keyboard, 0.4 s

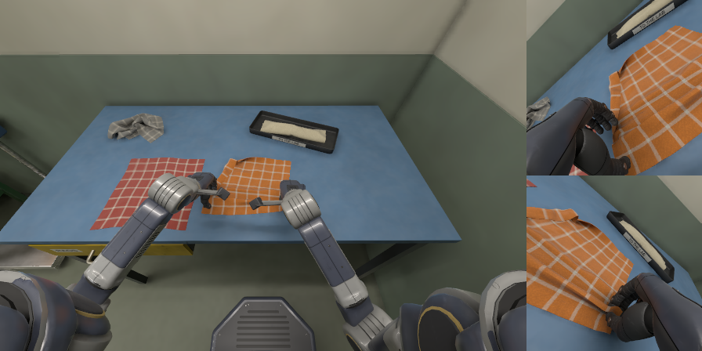R 72 585 340, 0 100 9, 4 -9 100, 0, tips 17 44 122, 20 58 125, 4 55 124, -12 52 122, -27 54 109. L -174 563 349, 0 100 3, -6 3 -100, 51, tips 15 -14 124, 21 -80 125, 4 -80 125, -13 -80 122, -28 -83 109. Base. Head 0 52. Camera 1461, 0 79 61, 100 0 0

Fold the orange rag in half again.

L> d1 f17 x1
